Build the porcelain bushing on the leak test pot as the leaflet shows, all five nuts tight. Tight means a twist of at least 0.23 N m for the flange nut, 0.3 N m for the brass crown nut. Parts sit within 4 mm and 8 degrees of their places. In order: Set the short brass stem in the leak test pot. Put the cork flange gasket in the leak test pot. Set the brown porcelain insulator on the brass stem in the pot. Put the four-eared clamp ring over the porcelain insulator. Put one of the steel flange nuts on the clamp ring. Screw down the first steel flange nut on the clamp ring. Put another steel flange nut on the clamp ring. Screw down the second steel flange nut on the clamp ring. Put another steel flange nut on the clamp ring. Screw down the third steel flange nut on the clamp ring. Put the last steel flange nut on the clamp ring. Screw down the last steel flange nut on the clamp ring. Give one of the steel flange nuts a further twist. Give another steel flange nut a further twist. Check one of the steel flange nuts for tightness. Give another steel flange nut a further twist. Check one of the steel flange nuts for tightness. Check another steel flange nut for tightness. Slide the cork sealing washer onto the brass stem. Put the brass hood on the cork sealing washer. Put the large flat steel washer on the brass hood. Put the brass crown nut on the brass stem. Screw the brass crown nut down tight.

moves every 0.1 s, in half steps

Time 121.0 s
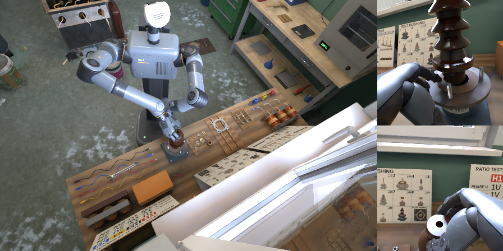C562 R519765373555583505518494402038t517516624i526572624m506571624r486543556e415678403 L514812393495585447412521543070t516513622i529396624m506456575r487460567e540712402

L498510499
L497508500
R497496500500500500500 L499498502
Li500499500
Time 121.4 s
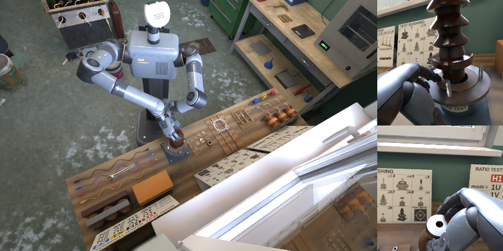C562 R519765373555583504518494402038t517516624i526572624m506571624r486543556e415678403 L514813393495585447412522543071t516513622i529395624m506456575r487460567e540713402

R497494500500500500500
hold
hold
hold
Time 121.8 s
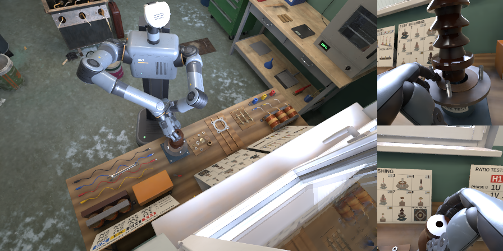C562 R519765373555583504518494402038t517516624i526572624m506571624r486543556e415678403 L514813393495585447412521543072t516513622i529394623m506456575r487460567e540713402

hold
L501500503i500501500
L502500504
L502500504
L503500502
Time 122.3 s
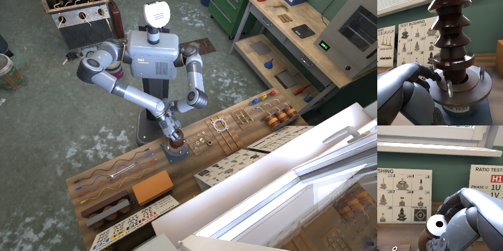C562 R519765373555583504518494402038t517516624i526572624m506571624r486543556e415678403 L514813394495585447412521543071t516513622i529395623m506456575r487460567e540713402

hold
hold
L499500502
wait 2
Li500501500
Li500502500
Li500503501
Li500505501
Li499506502
